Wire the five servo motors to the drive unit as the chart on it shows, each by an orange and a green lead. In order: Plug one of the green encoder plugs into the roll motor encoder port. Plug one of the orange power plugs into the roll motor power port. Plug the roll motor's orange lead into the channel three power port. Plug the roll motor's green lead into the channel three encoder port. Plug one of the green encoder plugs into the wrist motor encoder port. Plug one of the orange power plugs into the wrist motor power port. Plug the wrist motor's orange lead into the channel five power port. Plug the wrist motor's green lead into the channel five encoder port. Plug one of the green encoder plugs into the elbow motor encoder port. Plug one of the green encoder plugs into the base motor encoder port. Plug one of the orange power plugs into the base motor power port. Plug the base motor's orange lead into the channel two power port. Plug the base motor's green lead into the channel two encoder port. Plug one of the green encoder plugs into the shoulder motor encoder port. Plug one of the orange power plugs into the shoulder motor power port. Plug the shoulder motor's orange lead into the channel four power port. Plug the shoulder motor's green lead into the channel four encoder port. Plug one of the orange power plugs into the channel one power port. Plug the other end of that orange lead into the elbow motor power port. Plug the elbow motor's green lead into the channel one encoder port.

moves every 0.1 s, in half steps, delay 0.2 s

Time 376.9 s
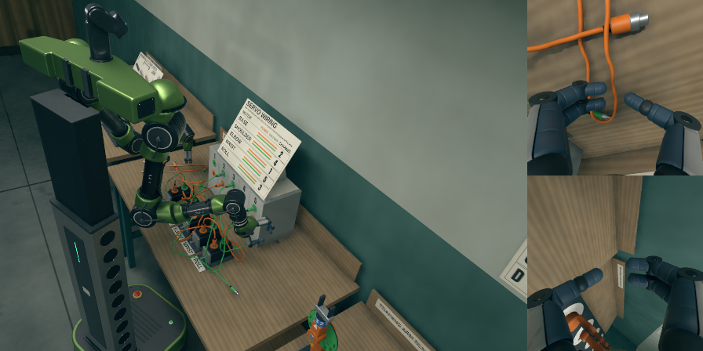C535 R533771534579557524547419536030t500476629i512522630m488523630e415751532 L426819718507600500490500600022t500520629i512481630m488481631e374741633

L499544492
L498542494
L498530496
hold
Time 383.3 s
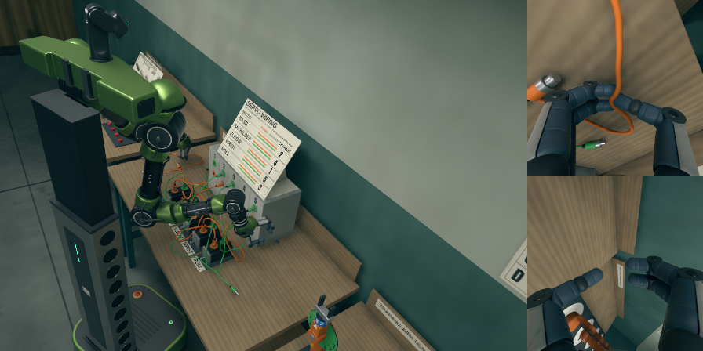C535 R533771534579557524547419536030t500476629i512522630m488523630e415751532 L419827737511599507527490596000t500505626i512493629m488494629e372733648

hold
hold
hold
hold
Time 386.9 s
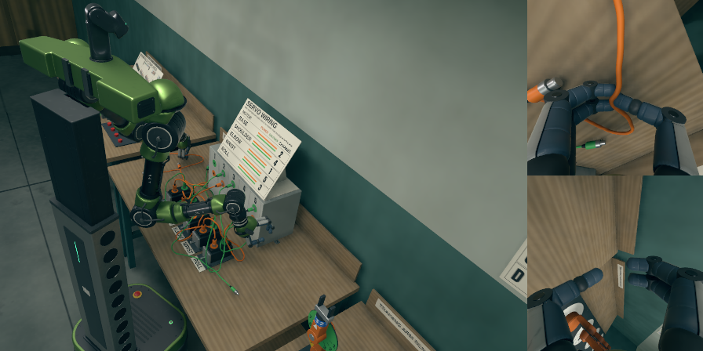C535 R533771534579557524547419536030t500476629i512522630m488523630e415751532 L419827737511599507527490596000t500505626i512493629m488494629e372733648

hold
hold
hold
hold
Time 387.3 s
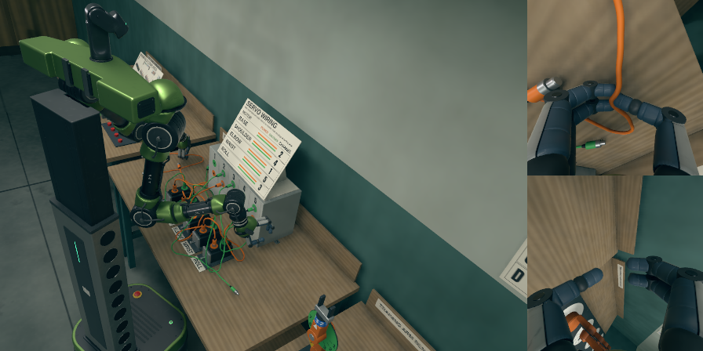C535 R533771534579557524547419536030t500476629i512522630m488523630e415751532 L419827737511599507527490596000t500505626i512493629m488494629e372733648

hold
hold
hold
hold
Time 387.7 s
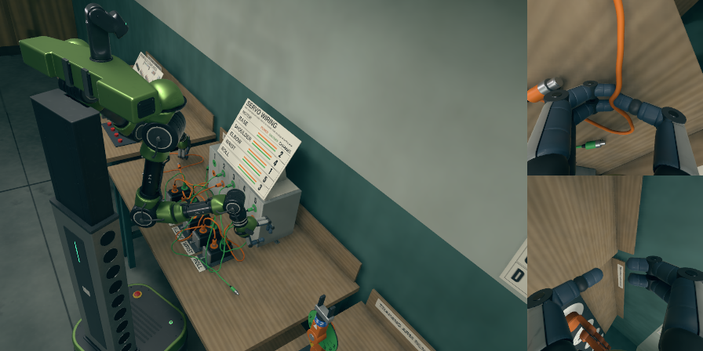C535 R533771534579557524547419536030t500476629i512522630m488523630e415751532 L419827737511599507527490596000t500505626i512493629m488494629e372733648

hold
hold
hold
hold
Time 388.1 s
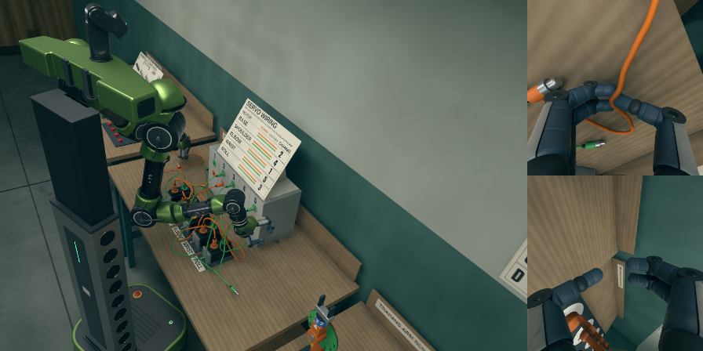C535 R533771534579557524547419536030t500476629i512522630m488523630e415751532 L419827737511599507527490596000t500505626i512493629m488494629e372733648

L502496496502494498500
L505492492502486494500
L509488487505476490500
L513484485507468488500
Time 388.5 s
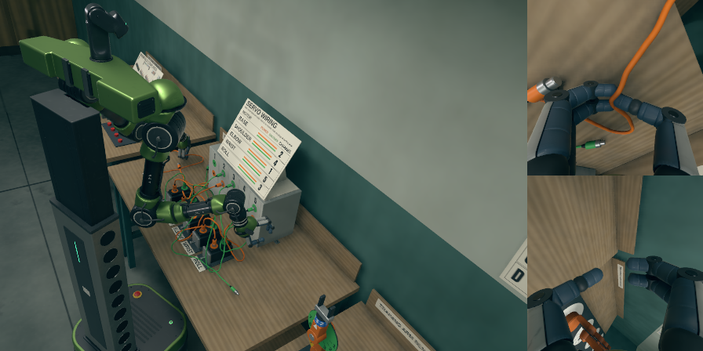C535 R533771534579557524547419536030t500476629i512522630m488523630e415751532 L419827737512599508526490596000t500505626i512494629m488494629e372733647

L515482483509464487500
L517482483511462487500
L517484483511460485500
L521486484511458485500
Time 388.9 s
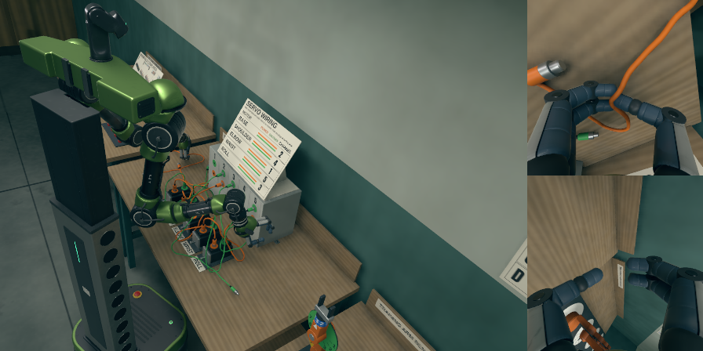C535 R533771534579557524547419536030t500476629i512522630m488523630e415751532 L421825735516598513509485598000t500505626i512494629m488494629e371737641

L523488484509458485500
L525492484509458485500
L527494486509458485500
L529496486511458485500
